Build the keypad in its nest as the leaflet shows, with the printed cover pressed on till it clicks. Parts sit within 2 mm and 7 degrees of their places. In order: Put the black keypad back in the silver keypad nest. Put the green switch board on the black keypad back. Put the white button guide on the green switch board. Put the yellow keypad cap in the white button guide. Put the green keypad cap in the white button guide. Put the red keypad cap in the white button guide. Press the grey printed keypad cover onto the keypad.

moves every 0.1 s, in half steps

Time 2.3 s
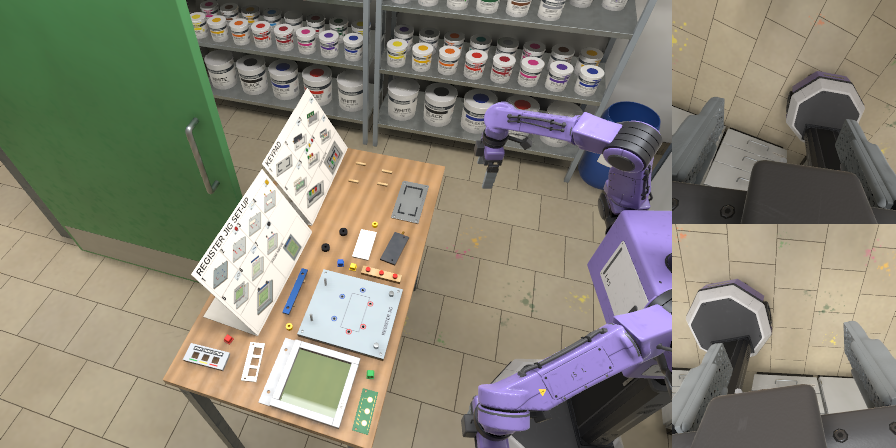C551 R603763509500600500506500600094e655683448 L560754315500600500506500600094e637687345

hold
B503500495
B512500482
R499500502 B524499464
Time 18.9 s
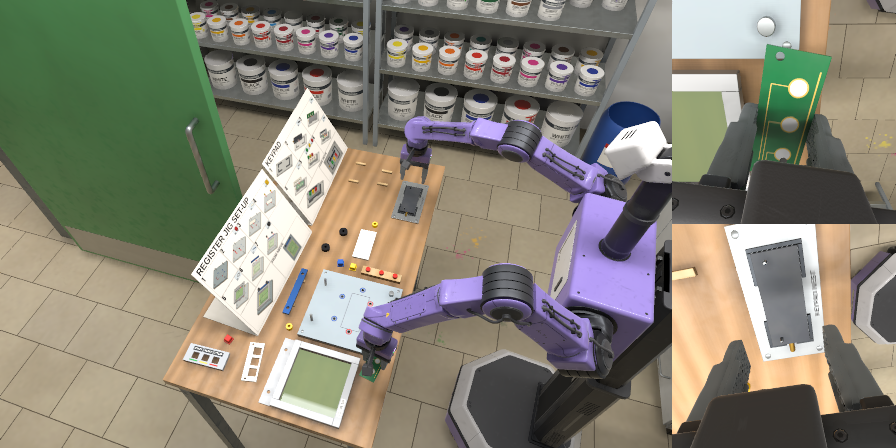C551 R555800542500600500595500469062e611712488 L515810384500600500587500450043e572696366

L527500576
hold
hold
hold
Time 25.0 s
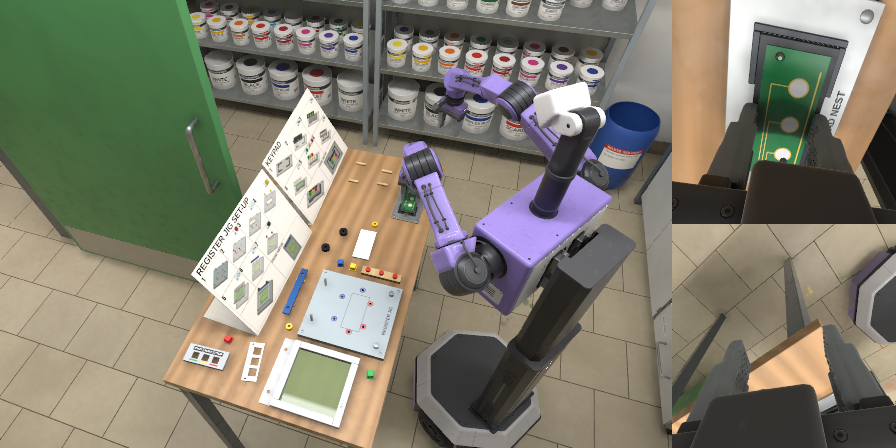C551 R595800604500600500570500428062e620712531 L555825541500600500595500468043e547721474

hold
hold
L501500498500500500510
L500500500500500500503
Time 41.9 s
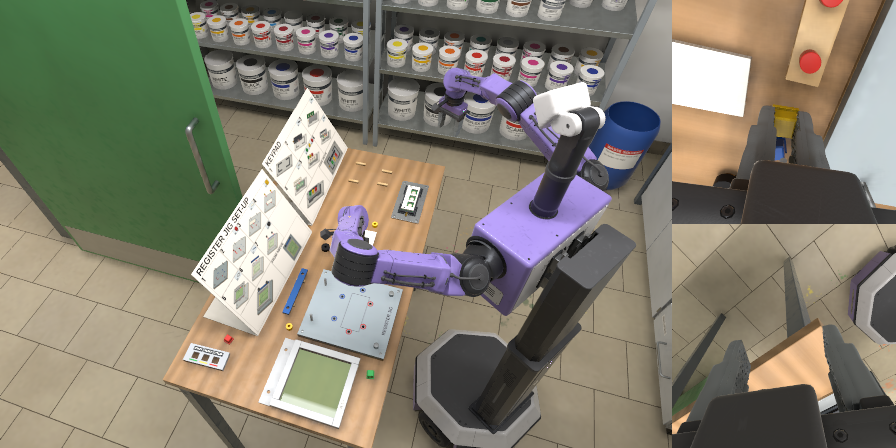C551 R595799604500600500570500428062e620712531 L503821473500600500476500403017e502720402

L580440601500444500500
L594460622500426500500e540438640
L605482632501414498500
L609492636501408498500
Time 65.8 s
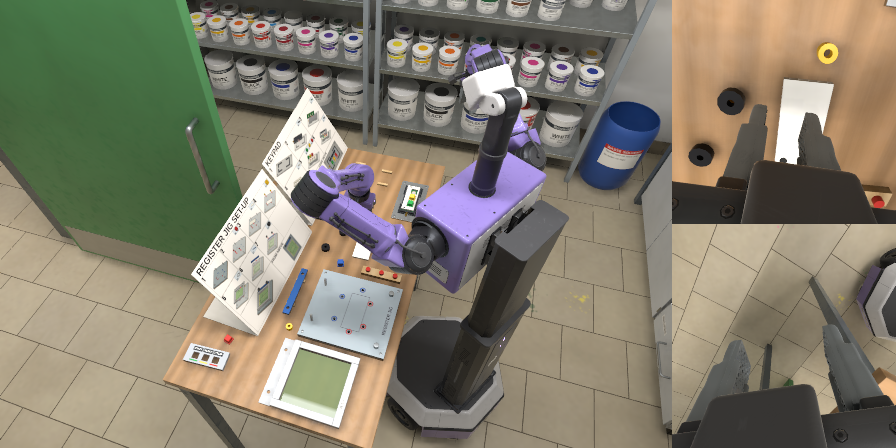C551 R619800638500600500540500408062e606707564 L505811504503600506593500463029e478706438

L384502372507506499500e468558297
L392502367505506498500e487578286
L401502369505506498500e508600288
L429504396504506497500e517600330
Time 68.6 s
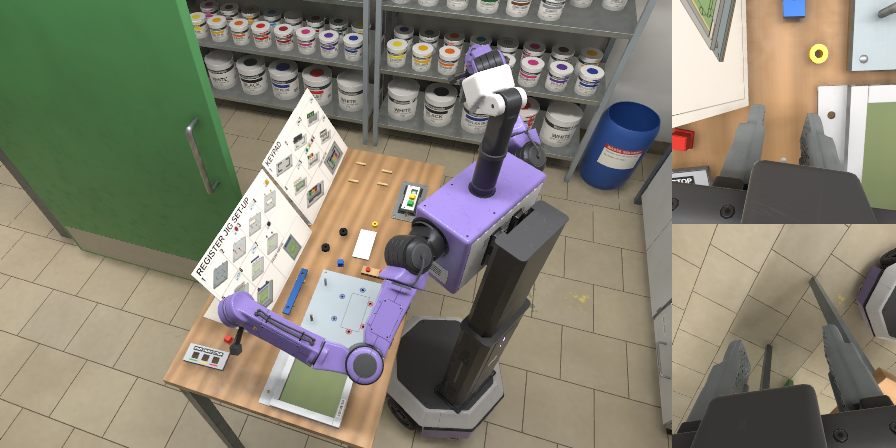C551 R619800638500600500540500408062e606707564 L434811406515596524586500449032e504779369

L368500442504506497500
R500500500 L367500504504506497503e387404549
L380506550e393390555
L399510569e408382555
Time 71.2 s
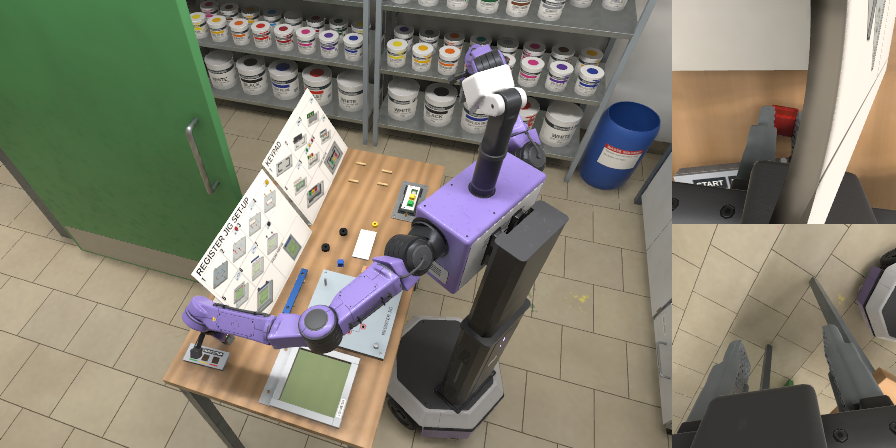C551 R619800638500600500540500408062e606707564 L406827409509599514585500447017e481756380

L508448502501500498500
L535418497
L568406489
L605422487500500500500
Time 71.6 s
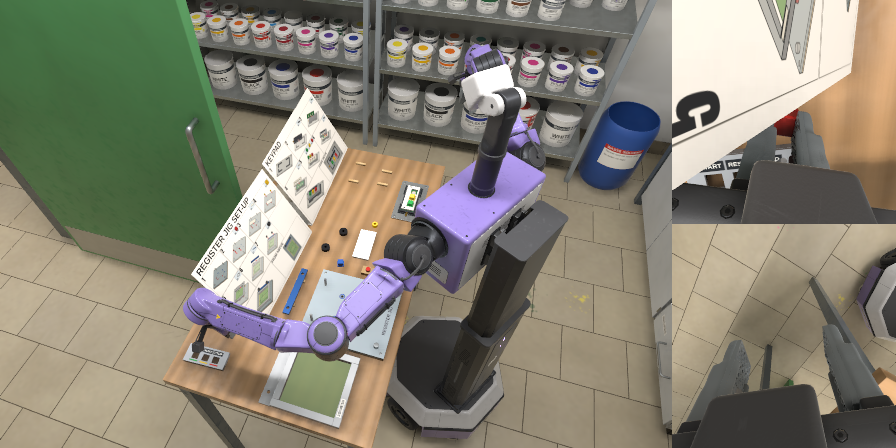C551 R618800638500600500540500408062e606707564 L411816409509598515585501447017e485762376

L632448494
L642474525498498499500
L641488562498496499500e581540462
L630494597499496497500e557522475
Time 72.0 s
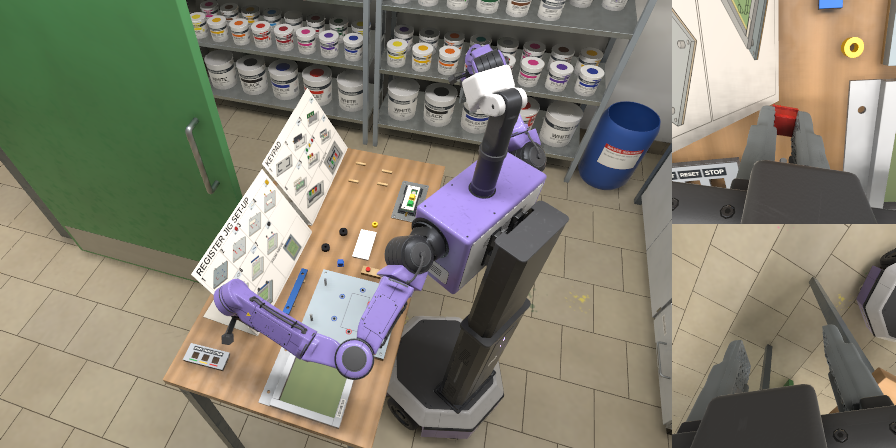C551 R619799638500600500540500408062e606707564 L432811413507599515586501448017e500772368

L622498620499494497500e534510485
L614500631e511496492
L608500638501494498500e491488500
L604500642501494498500e471480508
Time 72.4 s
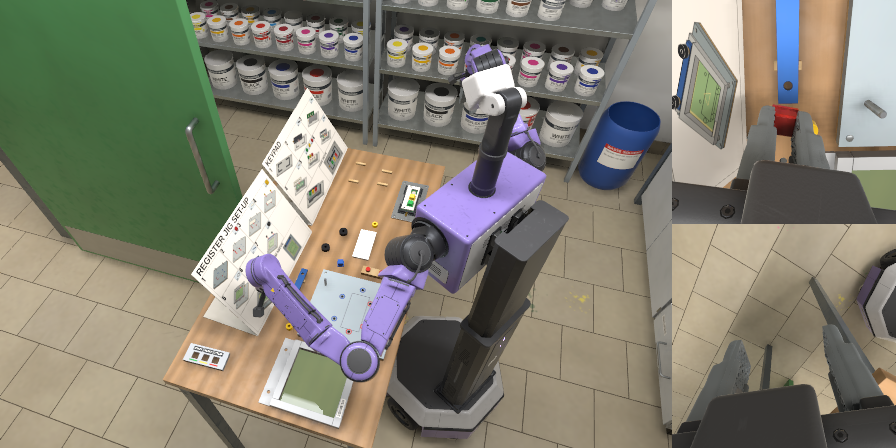C551 R619800638500600500540500408062e606707564 L449811432507599514587501451017e503773366

L600500645501494498500
L600502647504494497500
L600502647503494499500
L602502646503494499500
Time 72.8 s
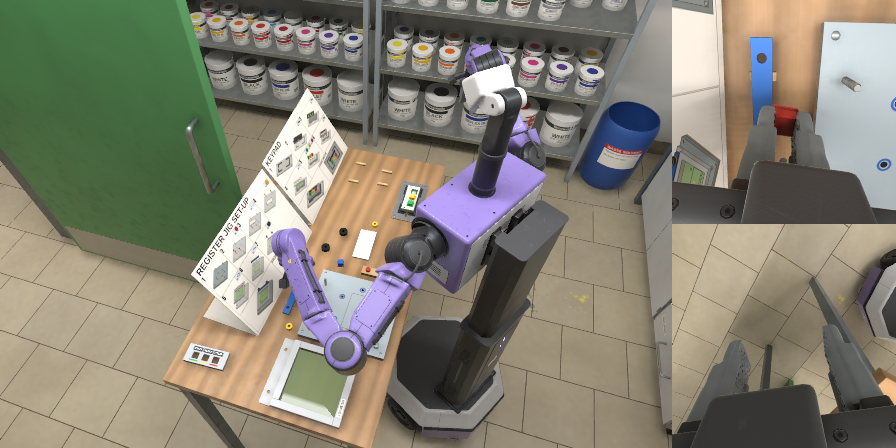C551 R619800638500600500540500408062e606707564 L463811454507599514589501454017e495767369

L604500642501494498500
L608500640501494498500
L609500636503494499500
L613502633503494499500
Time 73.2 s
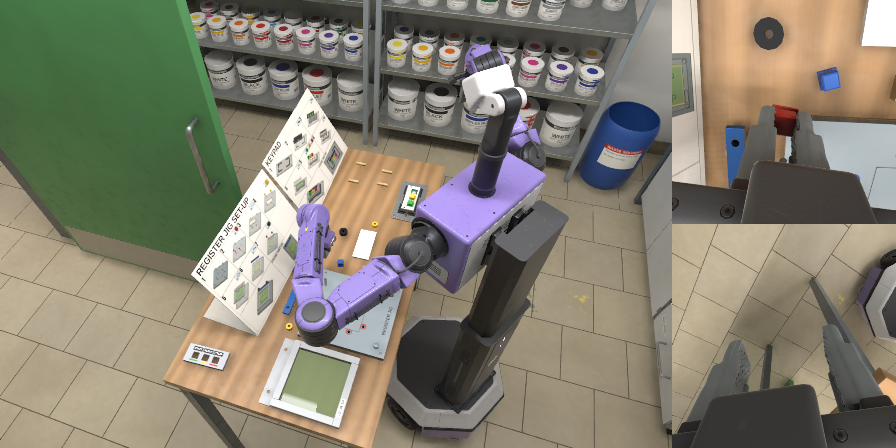C551 R618800638500600500540500408062e606707564 L479811476506599514590501457017e478751382

L616502631503494499500
L620502628502494496500
L623502627502494496500
L626502624502494496500e485414700
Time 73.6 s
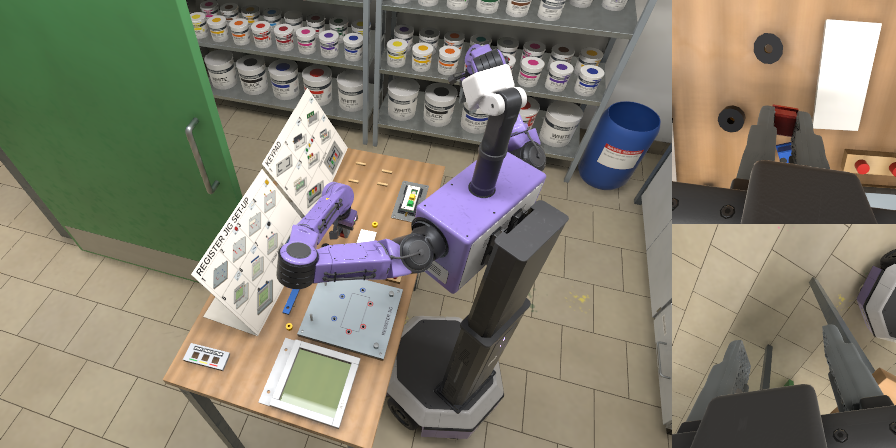C551 R619800638500600500540500408062e606707564 L496811495505599515592501460017e468731408

L629502623e505434699
L633502619503494499500e523450694
L634500617503494499500e542462688
L638500614501494498500e557472679
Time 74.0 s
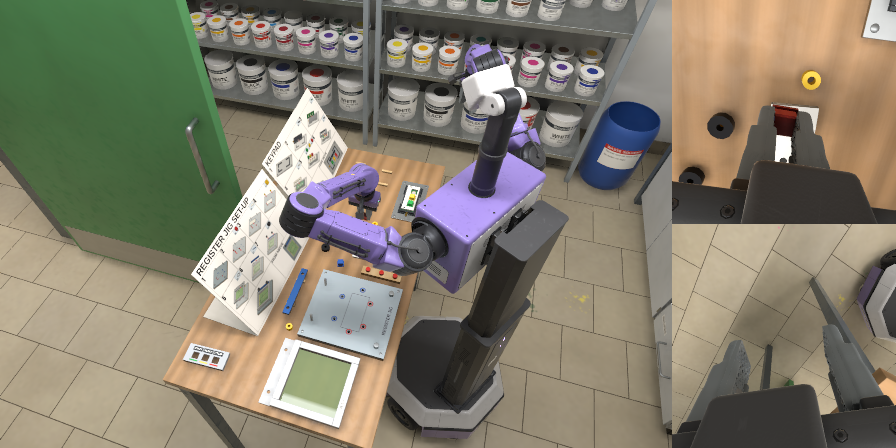C551 R618800638500600500540500408062e606707564 L515811513504599515593502463017e470721438

L638500614502494496500e571482668
L639502612502494496500e583490659
L639502612503494499500e591498647
L640502611501494498500e599508638
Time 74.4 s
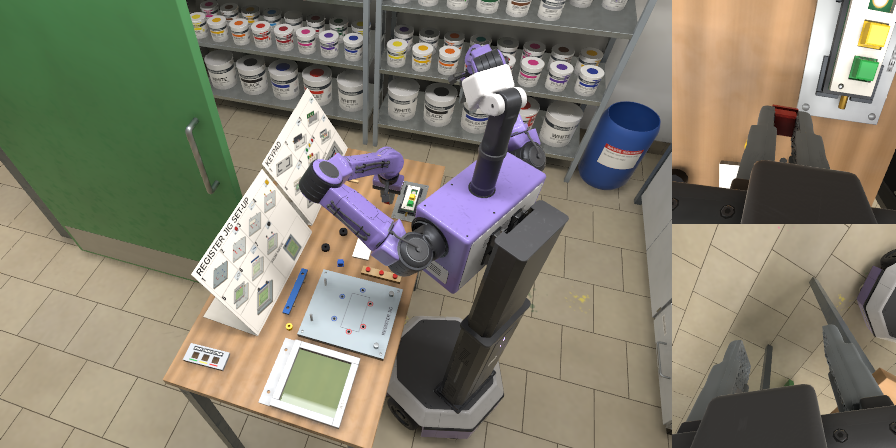C551 R619800638500600500540500408062e606707564 L535811530504599515594501466017e481718463

L638506610e606518625
L631518602501496498500e606530612
L616530590e598540595
L584544566e573544569
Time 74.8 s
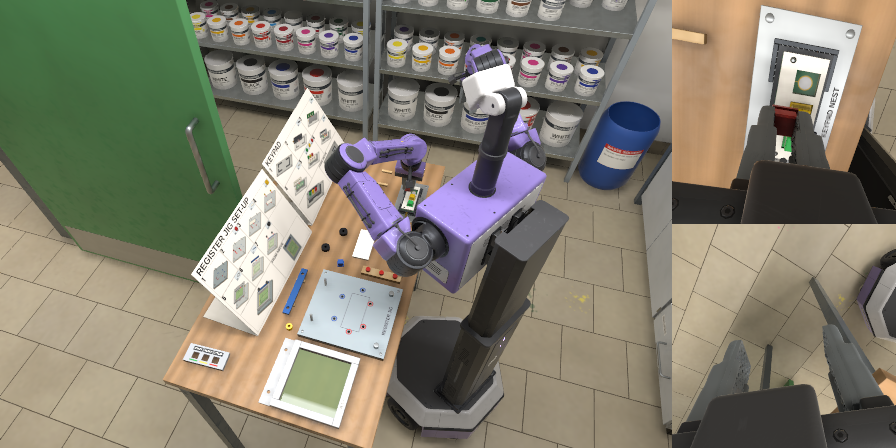C551 R619800638500600500540500408062e606707564 L554814546504599515595501468017e497722482

L550552538
L523544518
hold
hold
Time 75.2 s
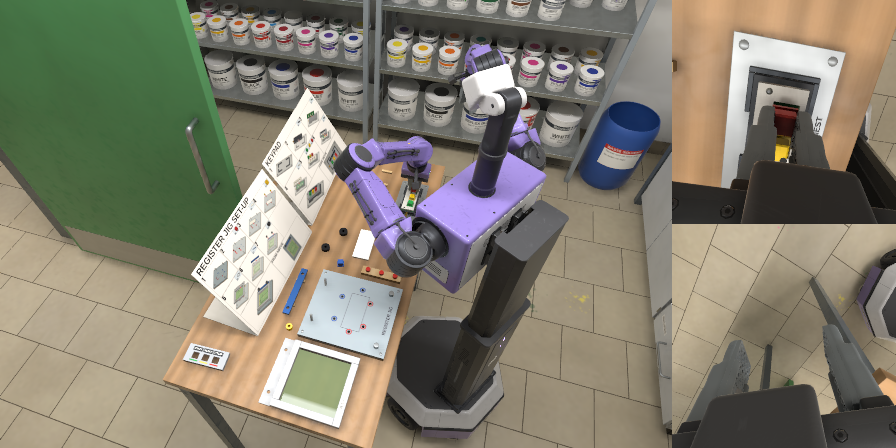C551 R619800638500600500540500408062e606707564 L559820549504599515595501468017e503727487

hold
hold
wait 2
L499502497
L499504497
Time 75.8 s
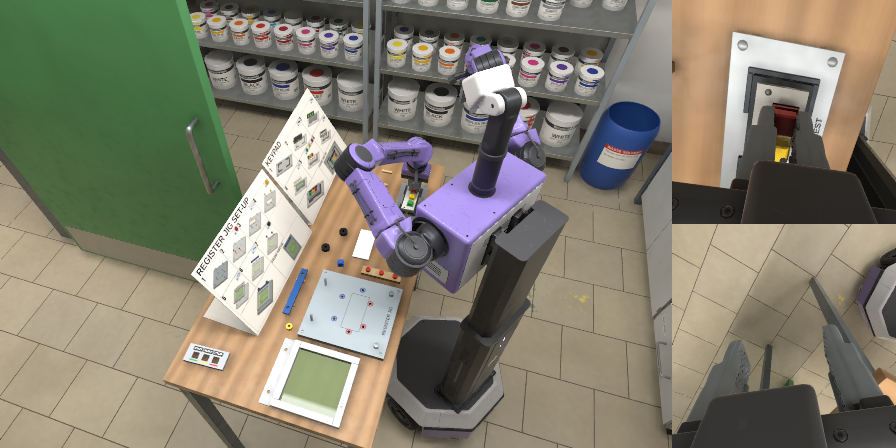C551 R619800638500600500540500408062e606707564 L559820549504599516595501468017e504727488

L501508498
L500510500
L500512500
L500512500
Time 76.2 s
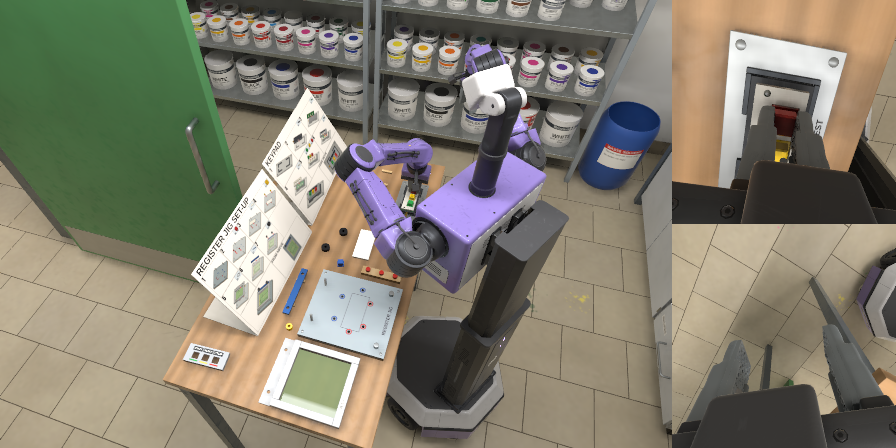C551 R619800638500600500540500408062e606707564 L559822549504599515595501468017e504728488

L500510500
hold
hold
hold
L500502500501500498510
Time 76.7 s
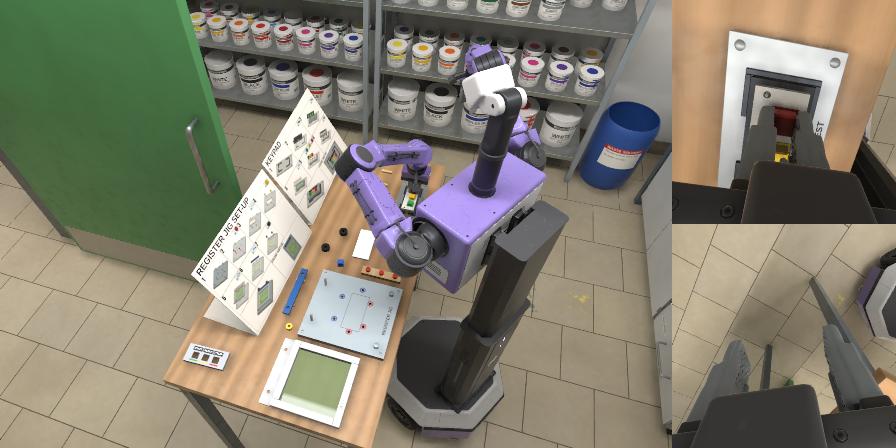C551 R619800638500600500540500408062e606707564 L559822549504599516595501468017e504728488

hold
hold
L499500497500500500500
hold
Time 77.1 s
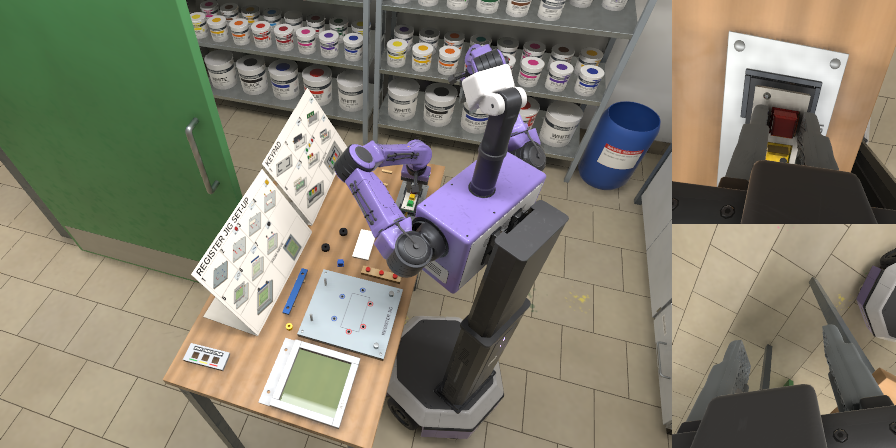C551 R619800638500600500540500408062e606707564 L559823549505599516595500468027e504729488

hold
L500498500
hold
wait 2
L497472496
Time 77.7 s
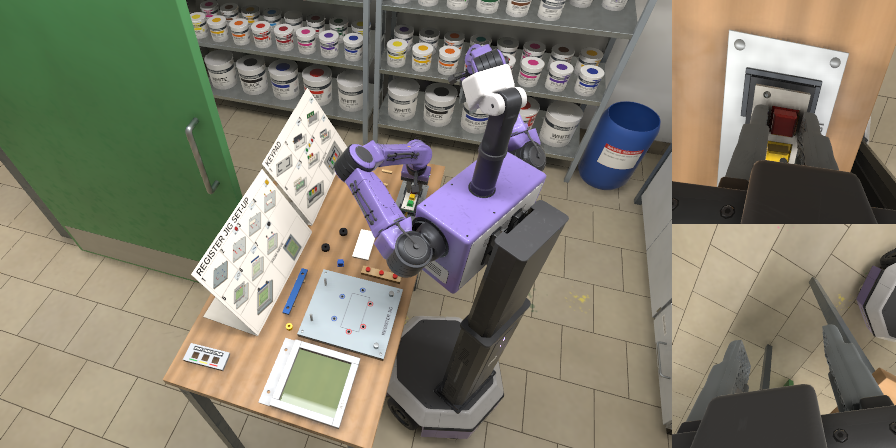C551 R619800638500600500540500408062e606707564 L559823549505599516595500468027e504728488

L487446489e481472480
L455432465500502500500e451456454
L420440436500504500500e422454426
L392458411499510502500e402462405
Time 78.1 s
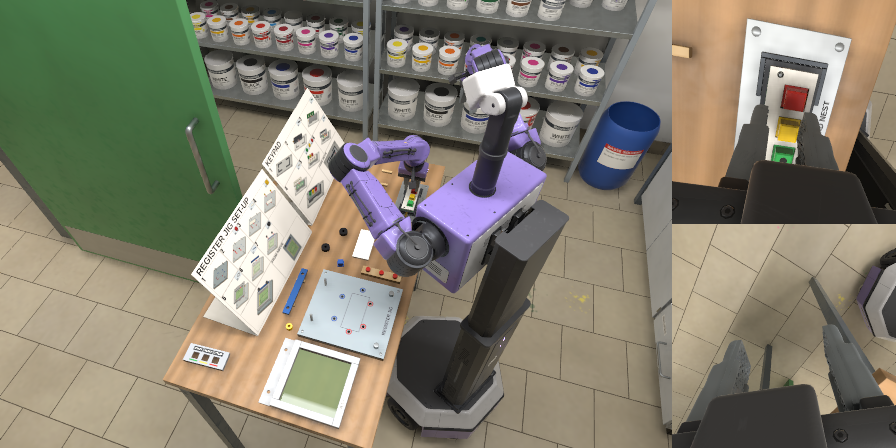C551 R619800638500600500540500408062e606707564 L554814545505599516595501467027e498723483

L376476399497514501504e394476390
L370490392497522501500e393492378
L369496389496526500504e398504368
L371500386495532502500e405514358
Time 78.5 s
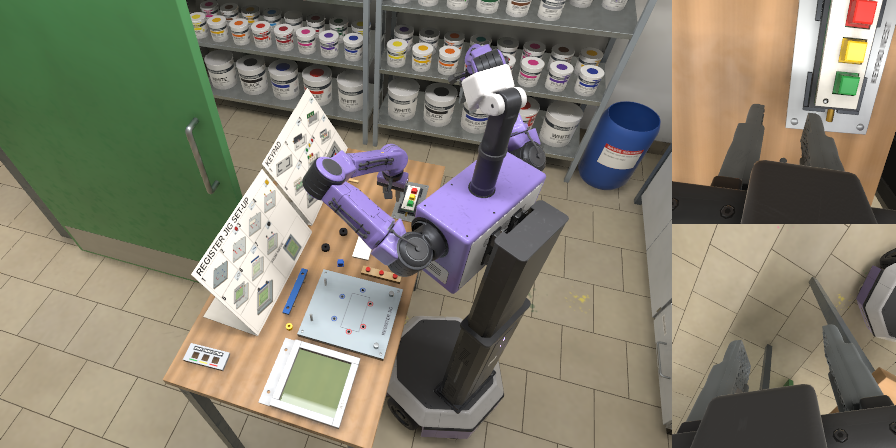C551 R618800638500600500540500408062e606707564 L535811530506599515591501459033e481720465

L374502385495534502500e418520349
L376502381495536502500e430526339
L379502378495536502505e444534332
L382502373494536504500e459540324
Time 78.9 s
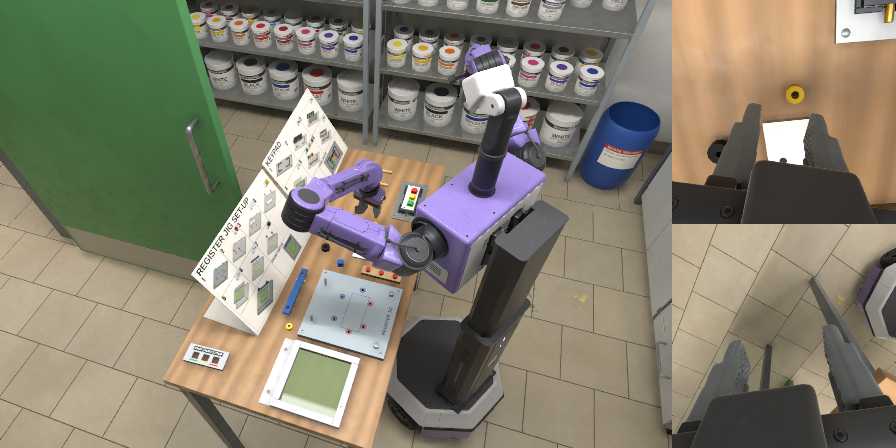C551 R619800638500600500540500408062e606707564 L515811513508599512582501443038e469724441

L385502370496536505500e477548320
L389502368496536505500e495556315
L392502365496536505504e514568313
L396502362494536504500e532582317
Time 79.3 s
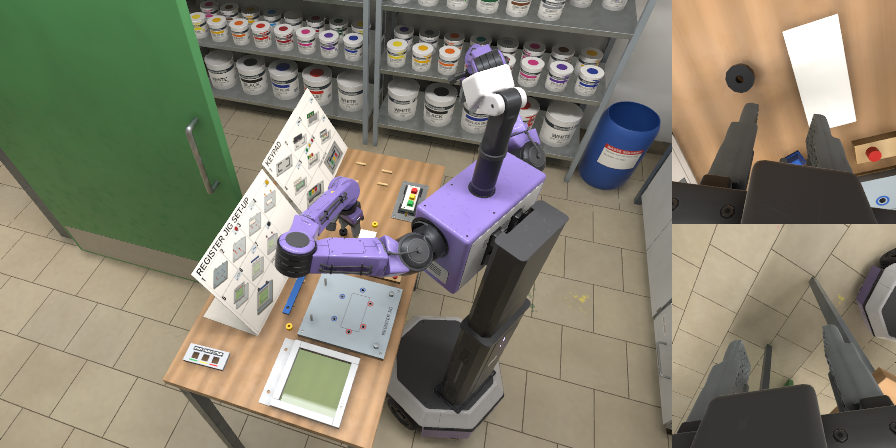C551 R619800638500600500540500408062e606707564 L497811493508599510570501429042e467732412

L400504359494536504500
L403504357495538502500
L406504356496538503505
L409504355496538505500
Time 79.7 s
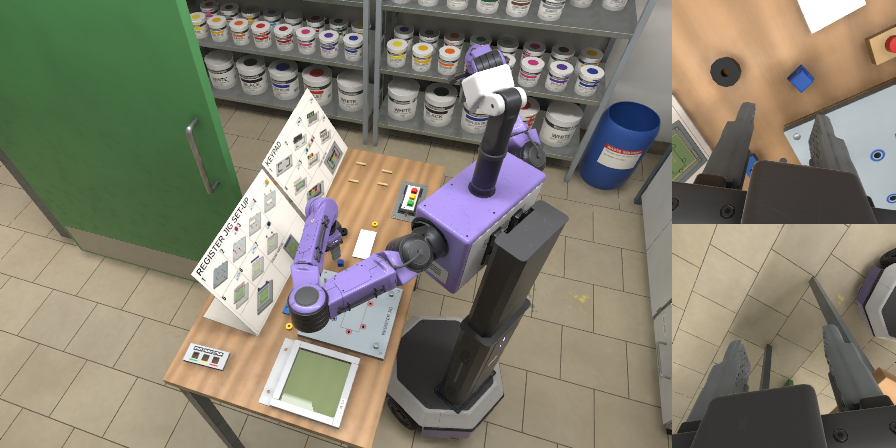C551 R618800638500600500540500408062e606707564 L482811472508599507555501417047e476748385

L410504351496536505500
L410504351496536505500
L411504350496536505504
L411504350494536504500
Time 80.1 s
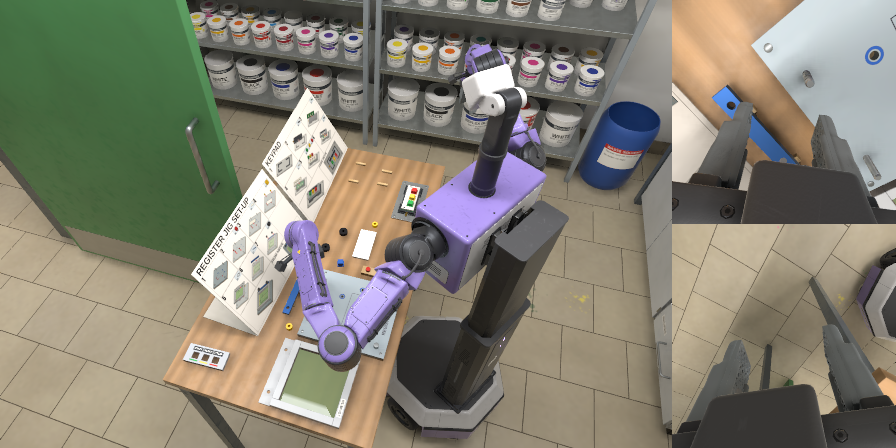C551 R619800638500600500540500408062e606707564 L468811450507600505538502408051e494765369

L409502349493536505500
L408502348496536505500
L407502350496536505505e555542487
L406502351496536505500e539542497
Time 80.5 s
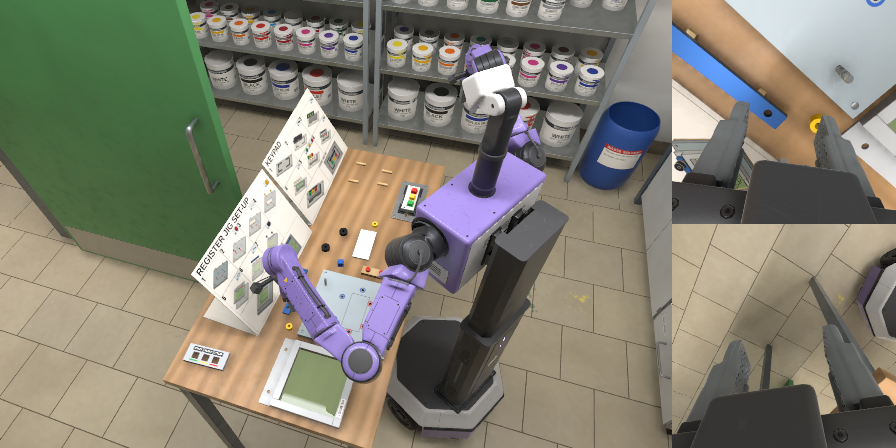C551 R619800638500600500540500408062e606707564 L454811428505600503520501402056e505772365

L401502356497536505500e522538506
L395502360497536505500e502532514
L389502368497536505504e480526522
L380502377497536505500e457520533
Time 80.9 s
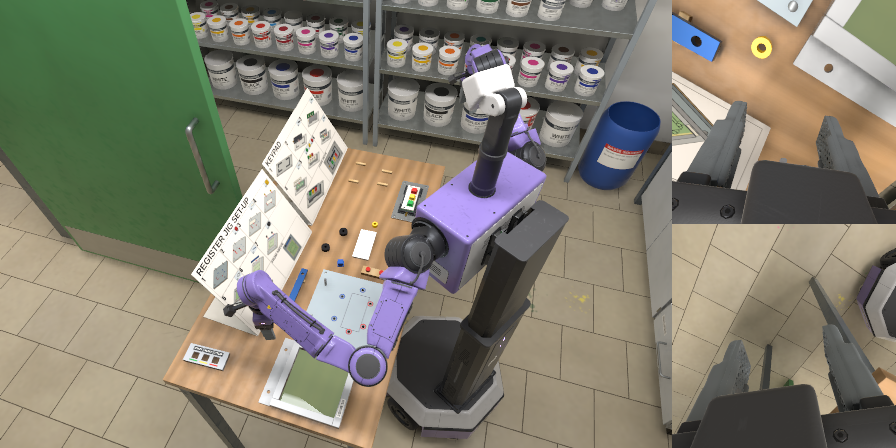C551 R619799638500600500540500408062e606707564 L438811407503600501501501400060e507778366

L369502391498536504503e437504538
L357502419498534504500e414470540
L348504448498532504500e396438545
L345504480498526504500e390396546
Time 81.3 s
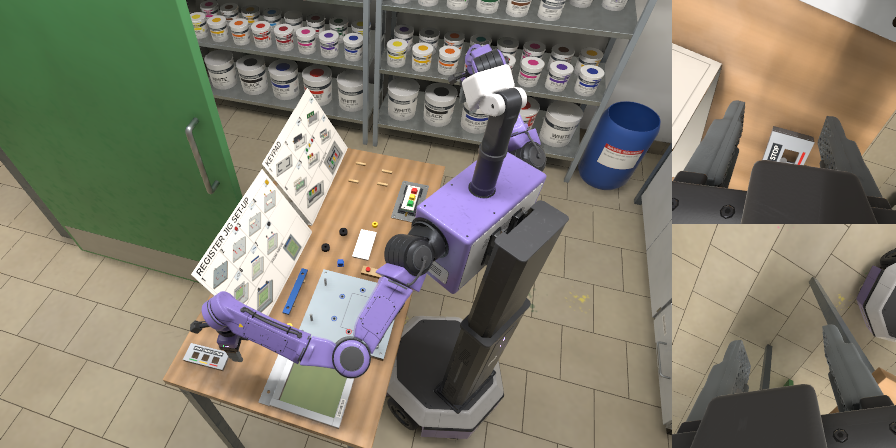C551 R619799638500600500540500408062e606707564 L418812394503600501483502401063e495775372

L349504504498520504504e387352558
L366510514497512505500
L386518511
L410516503497502510500
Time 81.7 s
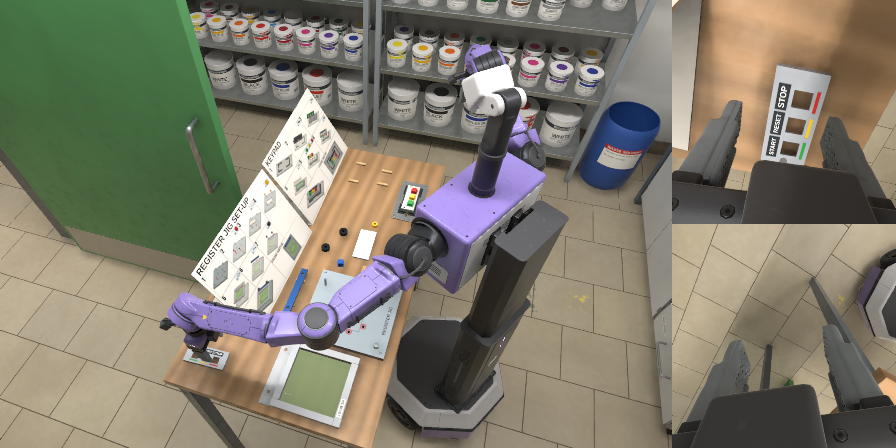C551 R618800638500600500540500408062e606707564 L398815397505600501474503404067e478751383

L435506497
hold
hold
hold
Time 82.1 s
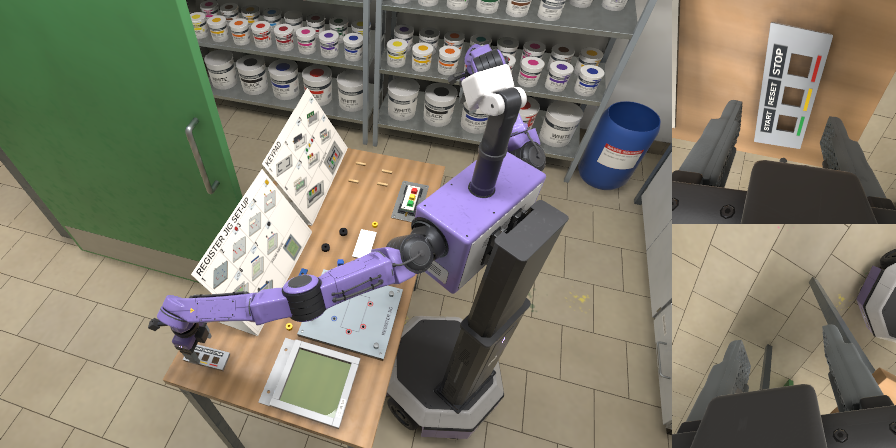C551 R618800638500600500540500408062e606707564 L390816396501600501474501404067e472742393

L496500498
L498500499499500502500
hold
hold
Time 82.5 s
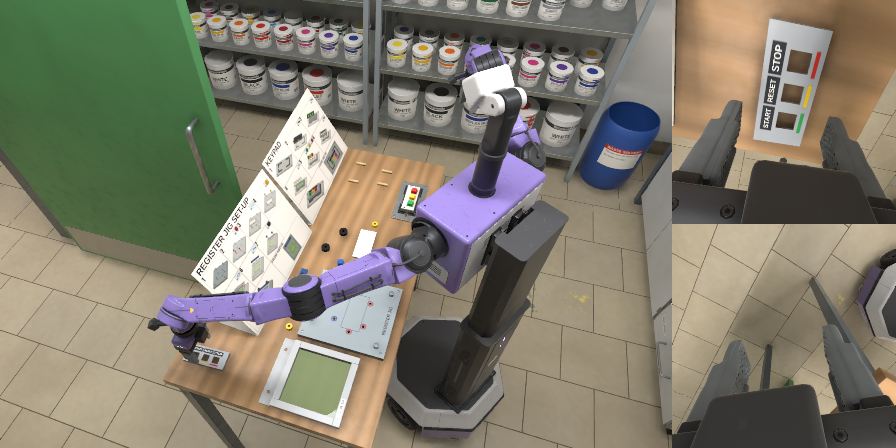C551 R619800638500600500540500408062e606707564 L390816396500600500474500404067e472742393

hold
L506522496
L512544495
L512562495
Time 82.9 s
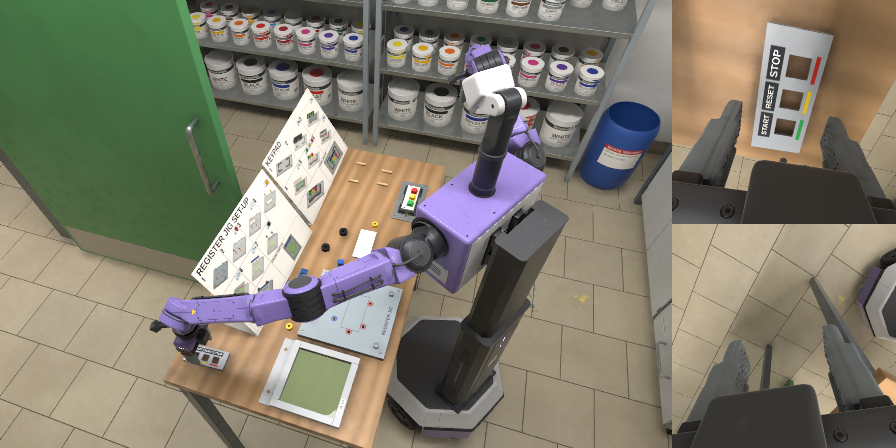C551 R619800638500600500540500408062e606707564 L391819396500600500474500404067e472743393

L508564497
L504556497
L503542499
L500526500
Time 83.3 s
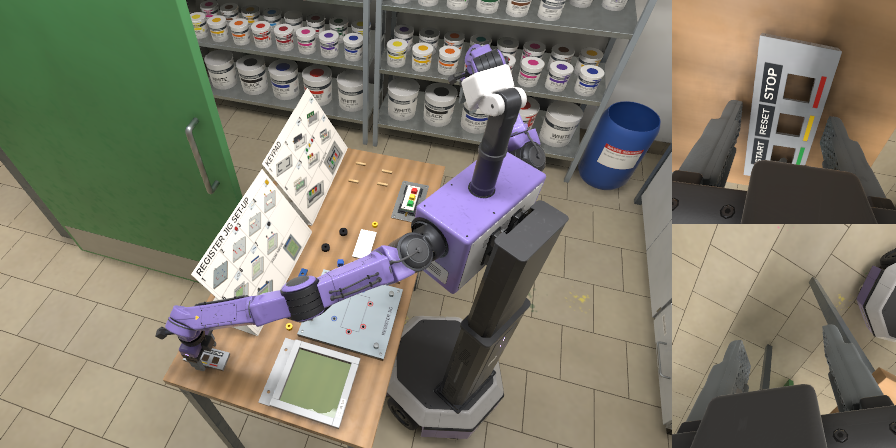C551 R618800638500600500540500408062e606707564 L391828395500600500474500404067e471745394

hold
hold
L500502500500500500477
hold
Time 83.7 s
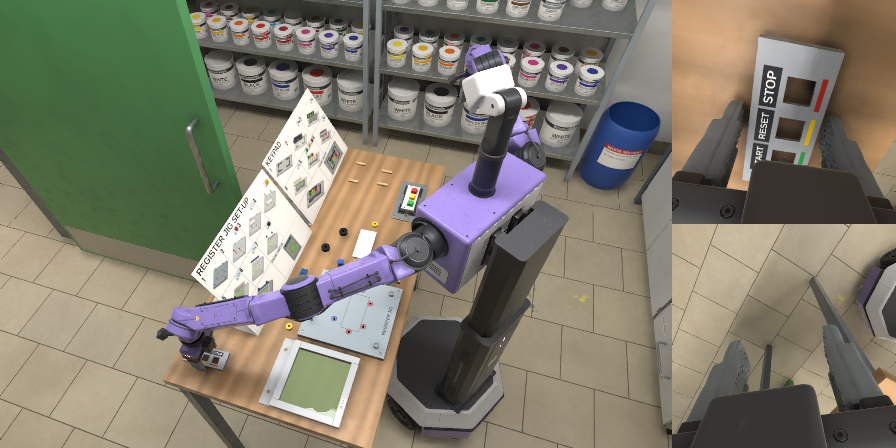C551 R619800638500600500540500408062e606707564 L391829395500600500474500404053e470746395

hold
hold
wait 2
L502474501
L505448498
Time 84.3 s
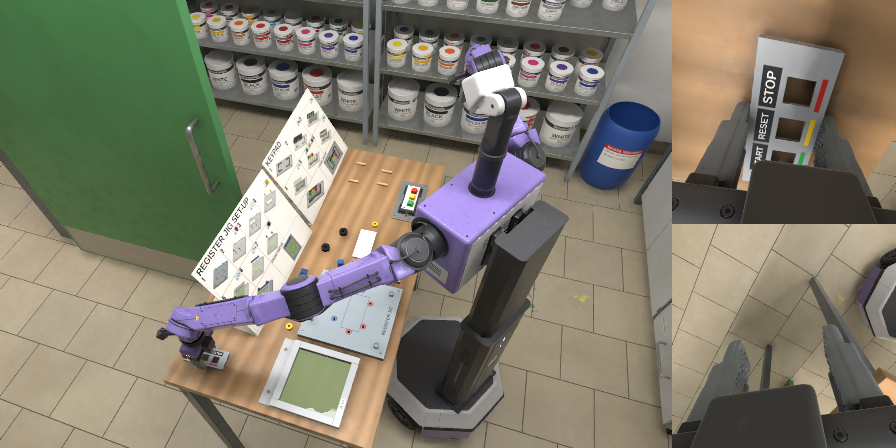C551 R618800638500600500540500408062e606707564 L391828395500600500474500404053e470745395

L521430499e539510430
L536426500501498498500e557550412
L547426503500496500500e563592413
L565434503500494500500e573624424
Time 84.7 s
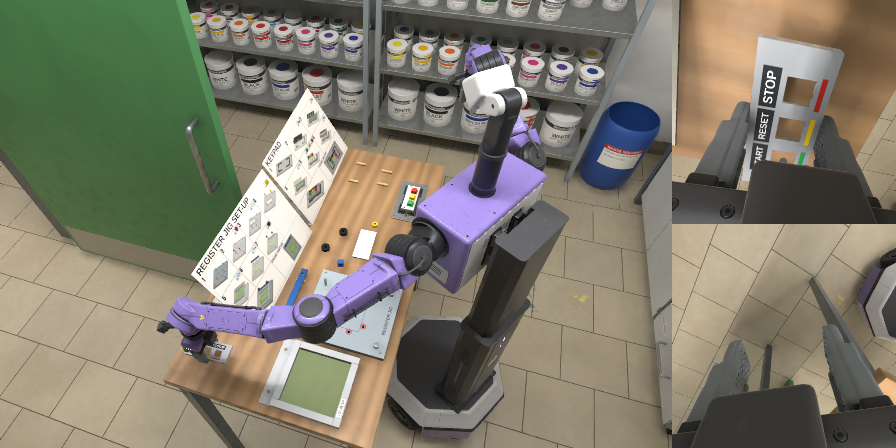C551 R619799638500600500540500408062e606707564 L397817396501600501474501403053e477750383

L595442497497488501500e587634431
L626456488497482501500
L652468481497474501500
L664480487497470501500
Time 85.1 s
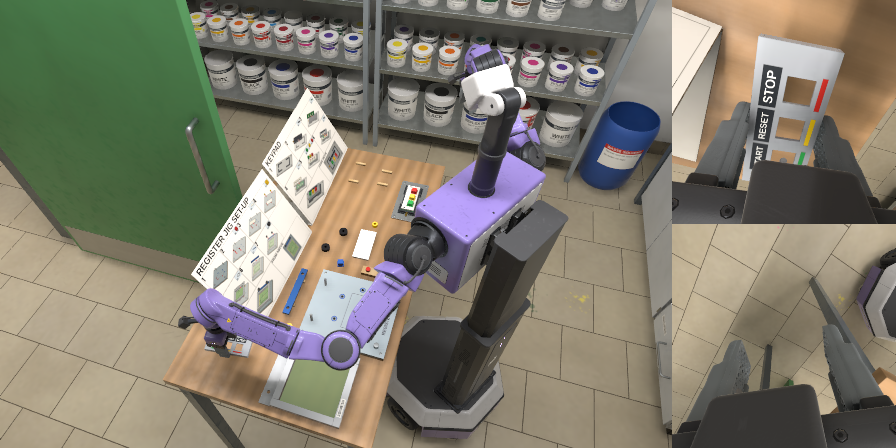C551 R618800638500600500540500408062e606707564 L415811396499600501483501402053e492770373

L667488504496466498500
L662494533497464496500
L651498565498464495500e592500458
L639500593500464496500e567488468
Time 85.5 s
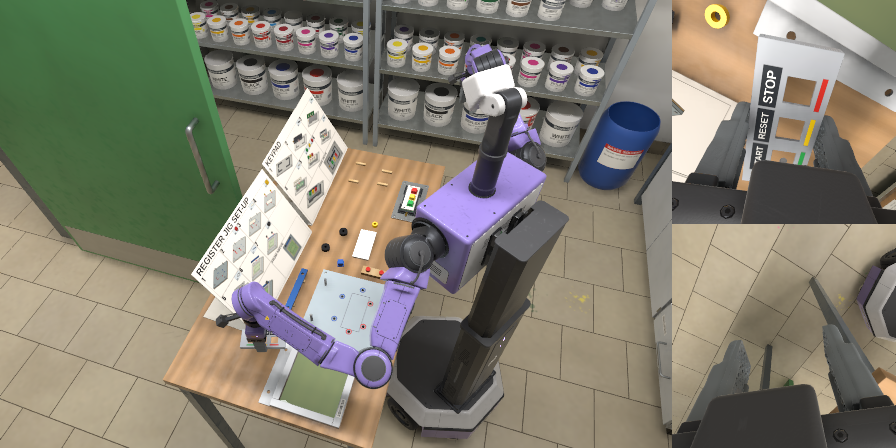C551 R619799638500600500540500408062e606707564 L439810401498600500501500400053e510776364

L624500614500464496500e538478476
L613500629502464496500e508466484
L600500641502464496500e477460493
L590502649502464496500e447454503
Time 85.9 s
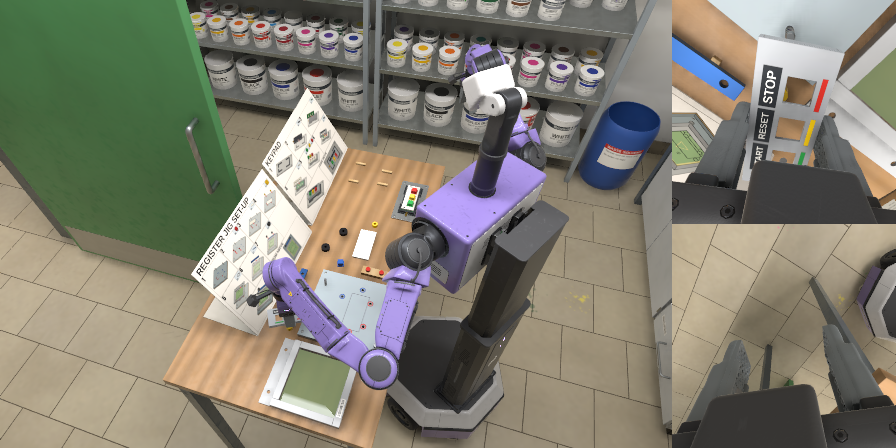C551 R619800638500600500540500408062e606707564 L455809420499600500520500402053e514772361

L578502654501464498500e417448519
L572502658501464498500
L568502660501464498500
L567502660502464496500
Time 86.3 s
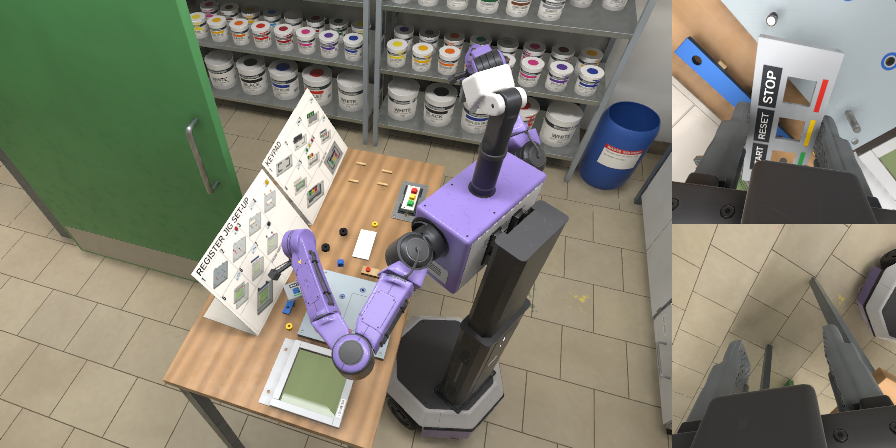C551 R619799638500600500540500408062e606707564 L466809444499600499538500408053e499764365

L567502660502464496500
L569500659501464498500
L573500656501464498500
L580500655501464498500
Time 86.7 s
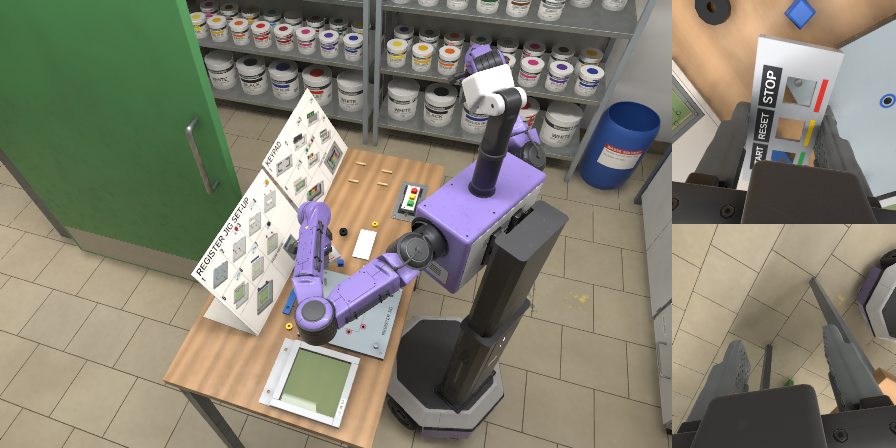C551 R618800638500600500540500408062e606707564 L475809468499600499555499417053e478750382

L586502651501464498500
L592502648503464499500
L599502644503464499500
L606502639504464497500
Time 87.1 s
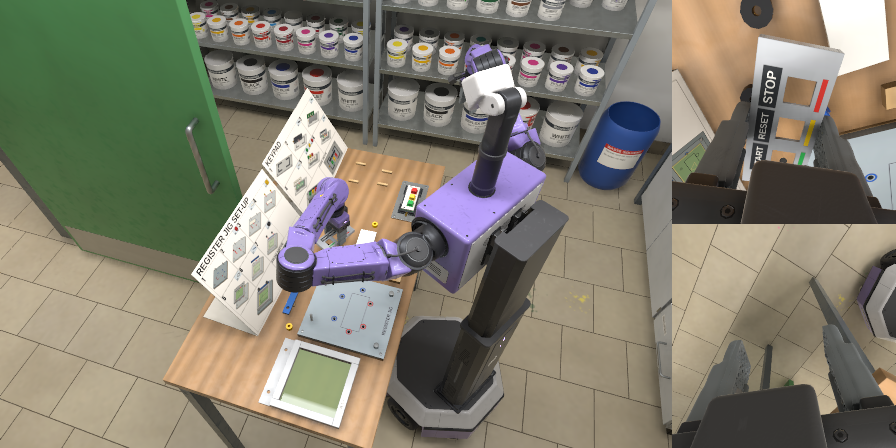C551 R618800638500600500540500408062e606707564 L489809490499600499570500428053e467736409

L615502634502464496500
L623502627502464496500e517454684
L628502621501464498500e533464679
L636502613501464498500e545472667
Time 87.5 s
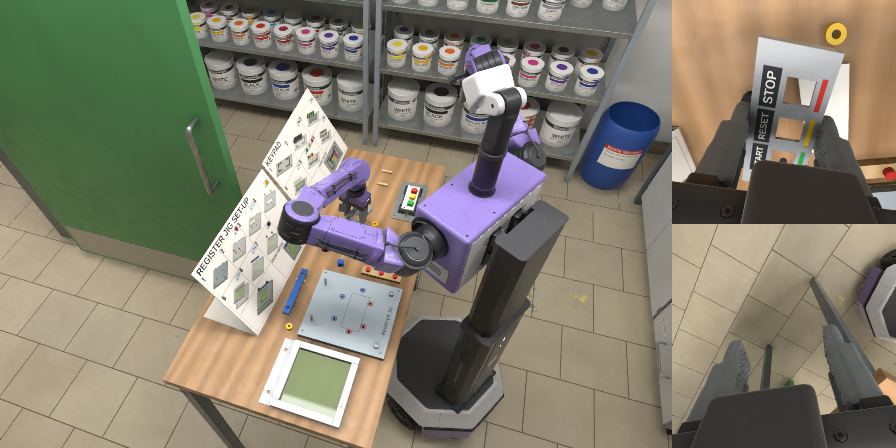C551 R619800638500600500540500408062e606707564 L506809510499600499582500443053e468727437

L642502605501464498500e561476661
L647502599502464496500e575478652
L652500595502466496500e586484642
L651504592502470496500e595492633
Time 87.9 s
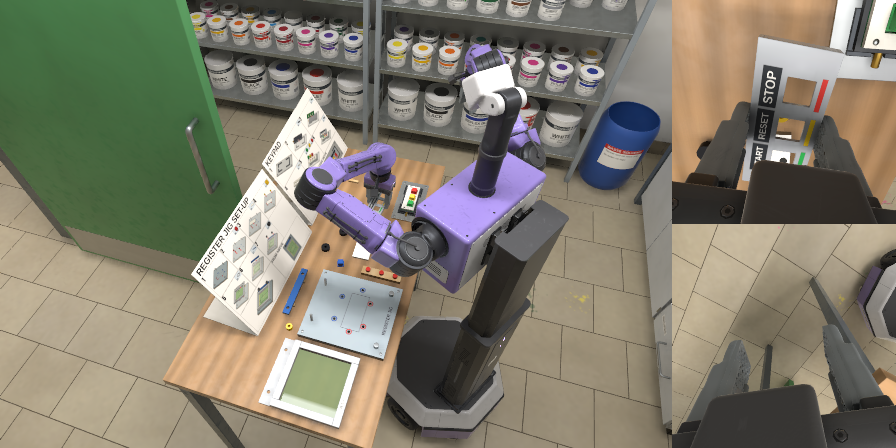C551 R619800638500600500540500408062e606707564 L527809525500600499591500459053e478723461

L652508590501476498500e603504626
L645520587501482498500e606516616
L634538577e601532603
L608552562e585542582
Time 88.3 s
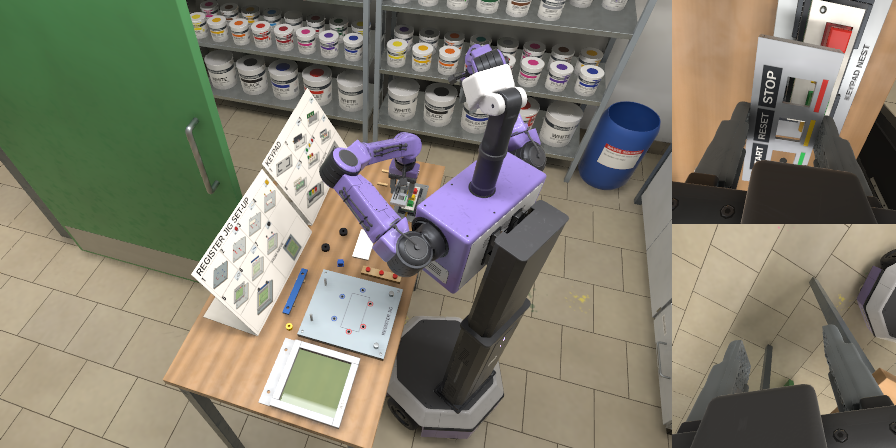C551 R619800638500600500540500408062e606707564 L548812538499600499595500468053e494724480

L573564538e559546558
L541558520e532540534
hold
L511522501
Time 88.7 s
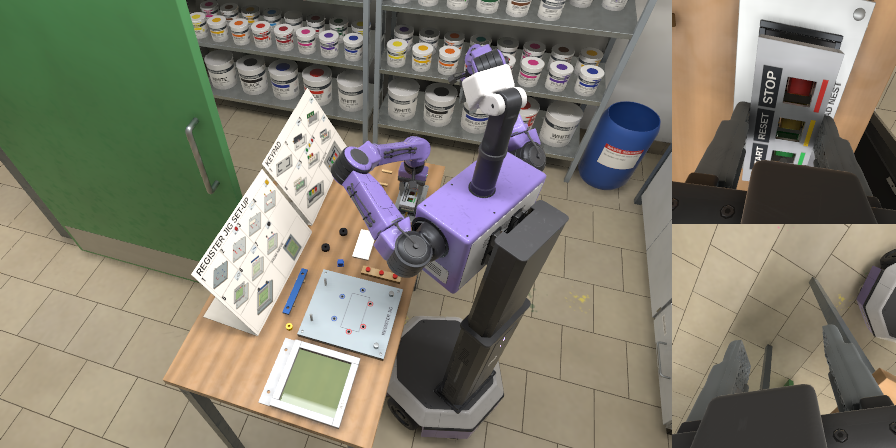C551 R619800638500600500540500408062e606707564 L555820542500600500595500468053e501730487

hold
hold
hold
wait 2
L498504499
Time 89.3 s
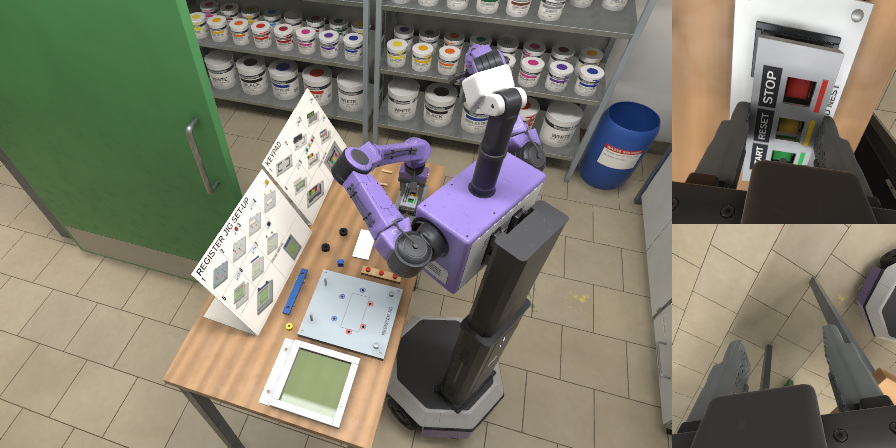C551 R619800638500600500540500408062e606707564 L555821542500600500595499468053e501731487

L498506499
L500510500
L501514498
L501516498
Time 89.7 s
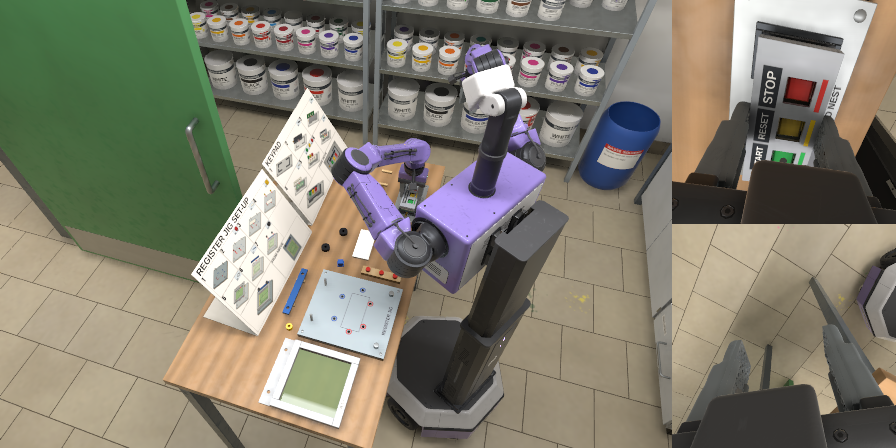C551 R619800638500600500540500408062e606707564 L555822542500600500595499468053e502731488

L501516498
L500514500
L500512500
hold
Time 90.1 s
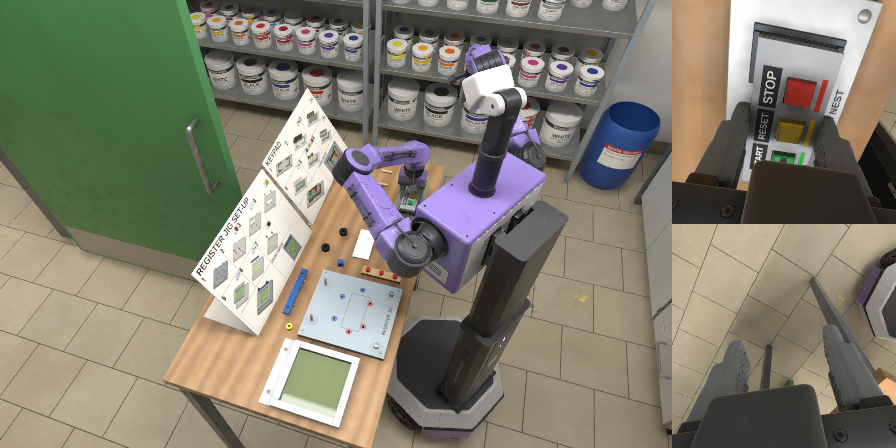C551 R619800638500600500540500408062e606707564 L555825541501600500595499468053e502732488

hold
hold
L500508500
L500510500
L500514500
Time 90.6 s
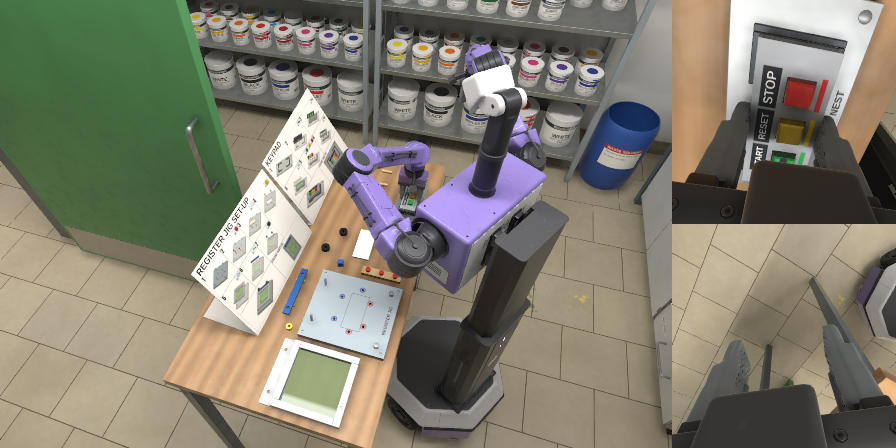C551 R619799638500600500540500408062e606707564 L555825542500600500595500468053e502732488

L500518500
L500522500
L500524500
hold
